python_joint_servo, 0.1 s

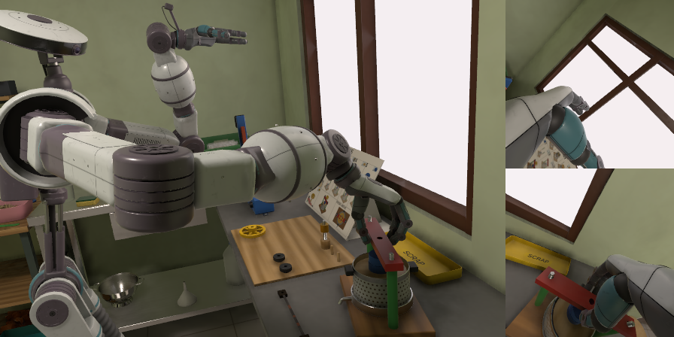R joints 85 74 -84 102 51 -64 64, 692 -522 193, -1 -1 -100, 89 -45 0, 39, tips 21 27 153, 33 87 155, 9 87 155. L joints 74 16 -16 134 17 -110 112, 611 95 720, 71 -68 -17, -69 -72 3, 119, tips 21 14 152, 30 -130 154, 6 -130 154. Torso joints 557. Base. Camera 109 -1245 631, 35 90 -26, 92 -38 -11
right.servo_j([1.485, 1.292, -1.461, 1.777, 0.896, -1.120, 1.116])
right.gripper.move(0.039)
right.move_thumb(0.021, 0.027, 0.153)
right.move_index(0.033, 0.087, 0.155)
right.move_middle(0.009, 0.087, 0.155)
left.servo_j([1.290, 0.288, -0.287, 2.338, 0.302, -1.911, 1.948])
left.gripper.move(0.119)
left.move_thumb(0.021, 0.014, 0.152)
left.move_index(0.030, -0.130, 0.154)
left.move_middle(0.006, -0.130, 0.154)
torso.move(0.557)
base.move(0.000, 0.000, 0.000)

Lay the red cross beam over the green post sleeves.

right.gripper.move(0.051)
right.move_thumb(0.021, 0.022, 0.153)
right.move_index(0.033, 0.093, 0.155)
right.move_middle(0.009, 0.093, 0.155)
